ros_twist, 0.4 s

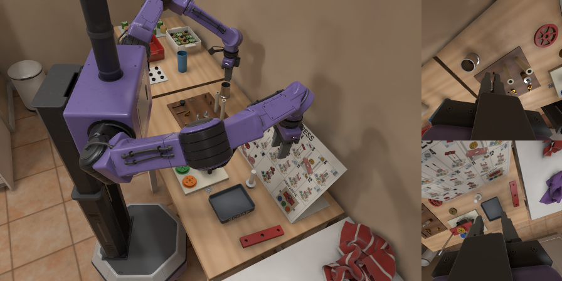R 559 -101 1107, 0 0 -100, 20 -98 0, 40. L 448 475 962, 0 0 -100, -35 -94 0, 9. Base. Camera 287 -721 1825, 6 67 -74, 100 -3 5

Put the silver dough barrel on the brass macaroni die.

right_twist: {linear: {x: 0.000, y: 0.000, z: 0.000}, angular: {x: 0.00, y: 0.00, z: 0.00}}
right_gripper: {position: 0.040}
left_twist: {linear: {x: 0.006, y: 0.136, z: -0.101}, angular: {x: 0.00, y: 0.00, z: -0.02}}
left_gripper: {position: 0.075}
cmd_vel: {linear: {x: 0.000, y: 0.000}, angular: {z: 0.000}}
